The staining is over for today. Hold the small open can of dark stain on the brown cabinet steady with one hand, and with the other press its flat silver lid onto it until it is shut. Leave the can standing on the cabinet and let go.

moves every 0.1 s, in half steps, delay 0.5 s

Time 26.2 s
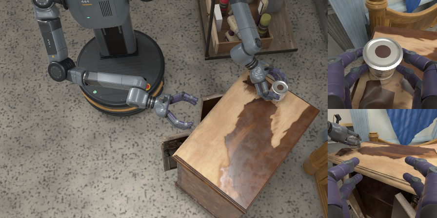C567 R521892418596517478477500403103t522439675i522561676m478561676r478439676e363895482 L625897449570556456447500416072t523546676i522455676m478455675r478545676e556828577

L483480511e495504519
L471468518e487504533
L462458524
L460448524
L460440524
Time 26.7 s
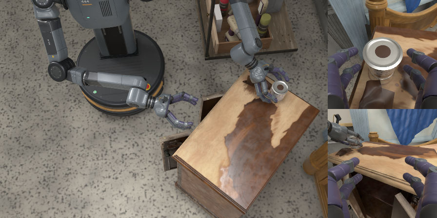C567 R521892418596517478477500403103t522439675i522561676m478561676r478439676e362895482 L625897449570556456446500416109t522564675i522435676m478437676r478563676e556828578

L464430523
L469420519e485504532
L474420515
L477428513
L483444511
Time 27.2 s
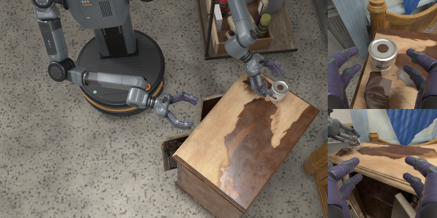C567 R521892418596517478477500403103t522439675i522561676m478561676r478439676e362895482 L616886455570556455446500416108t522563676i522436676m478437676r478563676e552827588

L488460507
L493480503
L498494501
hold
hold
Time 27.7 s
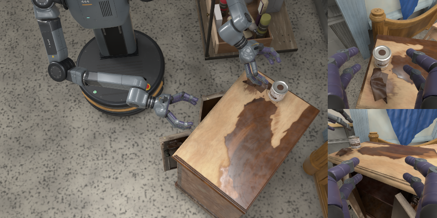C567 R521892418596517478477500403103t522439675i522561676m478561676r478439676e362895482 L608866460570556455446500416108t522563676i522436676m478437676r478563676e549827595

hold
hold
hold
hold
hold
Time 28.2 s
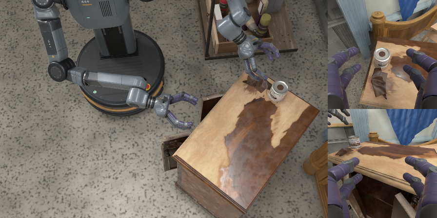C567 R521892418596517478477500403103t522439675i522561676m478561676r478439676e363895482 L607862460570556456447500415108t522563676i522436676m478437676r478563676e548827595

hold
hold
hold
hold
hold
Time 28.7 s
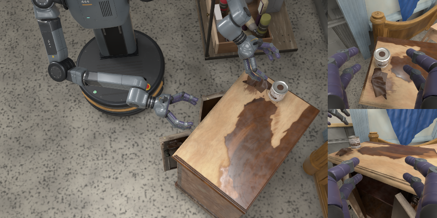C567 R521892418596517478477500403103t522439675i522561676m478561676r478439676e363895482 L607862460570556456447500415108t522563676i522436676m478437676r478563676e548827595

hold
hold
hold
hold
hold
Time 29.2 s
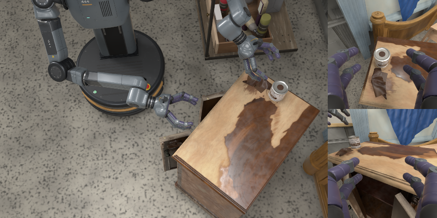C567 R521892418596517478477500403103t522439675i522561676m478561676r478439676e363895482 L607862460570556456447500415108t522563676i522436676m478437676r478563676e548827595

done
